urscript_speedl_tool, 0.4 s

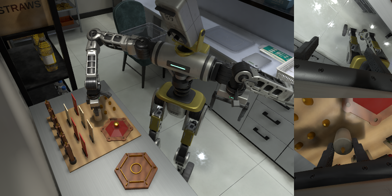R -270 932 861, 0 100 0, 19 0 -98, 43. L 349 656 612, 0 100 0, -88 0 48, 110. Base. Camera 1010, 2 69 72, 100 -3 0

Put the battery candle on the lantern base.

speedl(in_tool([0.014, 0.084, -0.091, 0.00, 0.00, 0.00]), a=5) # right
rq_move(165) # right
speedl(in_tool([0.000, 0.000, 0.000, 0.00, 0.00, 0.00]), a=5) # left
rq_move(0) # left
set_base([0.000, 0.000, 0.000])
